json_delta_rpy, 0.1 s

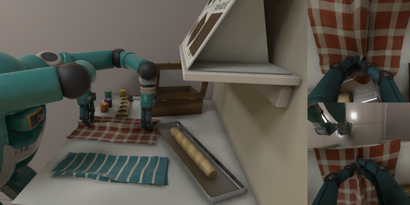R 237 224 846, 0 1 -100, -4 100 1, 0, tips 0 -9 146, 12 4 147, -12 5 148. L 498 237 847, -1 -2 -100, -4 100 -2, 0, tips 0 11 147, 12 -4 148, -12 -7 147. Base. Camera 648 -545 1269, -15 92 -37, 99 17 2

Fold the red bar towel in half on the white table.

{"right": {"position": {"x": -0.3, "y": 0.8, "z": 2.3}, "thumb": {"thumb_x": 0.0, "thumb_y": -1.9, "thumb_z": -0.6}}, "left": {"position": {"x": -0.1, "y": -0.1, "z": 1.7}, "thumb": {"thumb_x": 0.0, "thumb_y": 4.8, "thumb_z": 0.5}, "middle": {"middle_x": 0.0, "middle_y": 1.8, "middle_z": 0.6}}}
